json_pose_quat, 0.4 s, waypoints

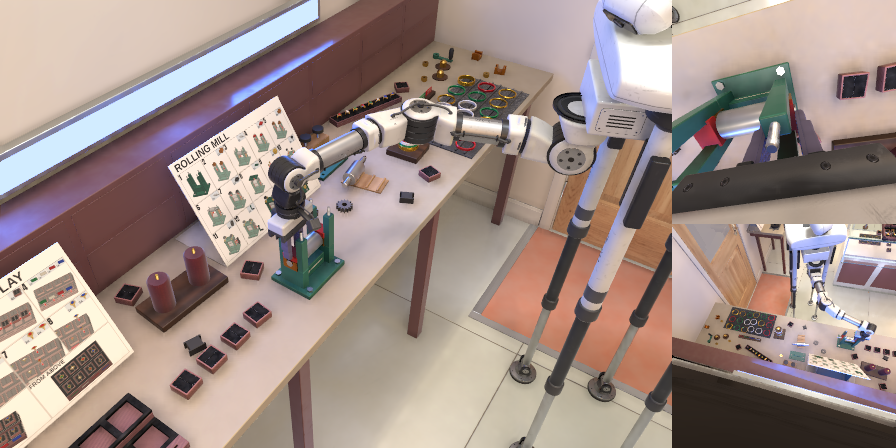R 847 273 125, -1 0 -100, 37 93 0, 30. Base. Camera 518 1251 1110, 17 -73 -66, -97 -22 0
{"arm": {"position": [0.847, 0.273, 0.125], "rotation": [0.005, -0.189, -0.982, 0.000], "gripper": 0.030}, "base": [0.000, 0.000, 0.000]}

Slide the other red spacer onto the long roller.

{"arm": {"position": [0.847, 0.273, 0.124], "rotation": [0.009, -0.189, -0.982, 0.002], "gripper": 0.042}}
